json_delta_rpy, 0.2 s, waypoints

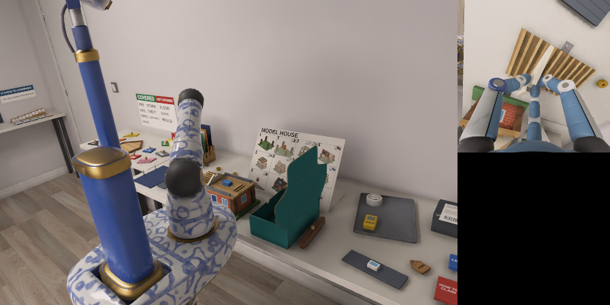R 448 426 885, 0 -1 -100, 100 -6 0, 3, tips 0 -13 146, 6 6 144, -6 6 144. Base. Camera -447 -671 1548, 67 64 -38, 65 -75 -10

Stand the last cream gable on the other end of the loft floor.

{"arm": {"position": {"x": -2.1, "y": -35.7, "z": 81.0}, "rotation": {"roll": 0.4, "pitch": -0.6, "yaw": -19.8}, "grip": 0.00, "thumb": {"thumb_x": 0.0, "thumb_y": 15.8, "thumb_z": -8.9}, "index": {"index_x": -13.8, "index_y": -10.2, "index_z": -10.1}, "middle": {"middle_x": 13.9, "middle_y": -10.1, "middle_z": -10.1}}, "base": {"forward": -0.2, "left": -0.6, "turn_left": 0.0}}
